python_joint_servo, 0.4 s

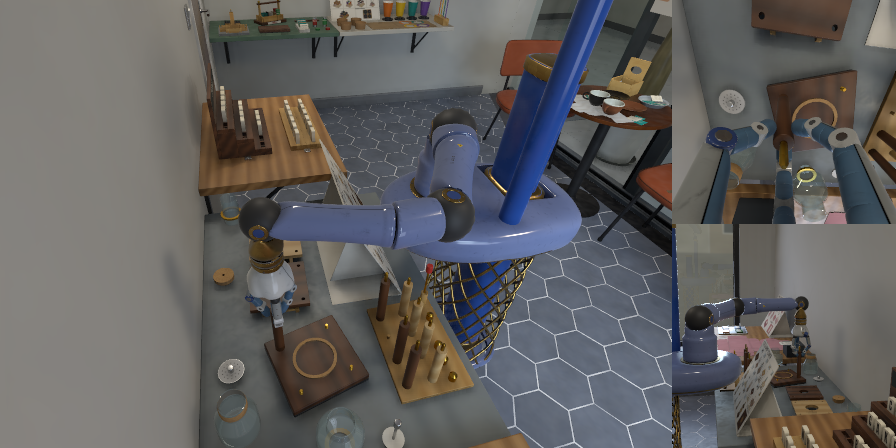R joints -69 91 -94 80 91 94 -167, 534 278 159, -1 0 -100, -91 41 1, 20, tips 0 -18 147, 16 9 147, -15 9 147. Torso joints 591. Base. Camera 522 784 815, -17 -75 -64, -98 20 2
arm.servo_j([-1.212, 1.580, -1.639, 1.400, 1.587, 1.644, -2.909])
arm.gripper.move(0.020)
arm.move_thumb(0.000, -0.018, 0.147)
arm.move_index(0.016, 0.009, 0.147)
arm.move_middle(-0.015, 0.009, 0.147)
torso.move(0.591)
base.move(0.000, 0.000, 0.000)

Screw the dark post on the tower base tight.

arm.servo_j([-1.214, 1.544, -1.591, 1.405, 1.548, 1.604, -2.190])
arm.gripper.move(0.002)
arm.move_thumb(0.000, -0.006, 0.141)
arm.move_index(0.001, 0.001, 0.139)
arm.move_middle(0.000, -0.001, 0.138)
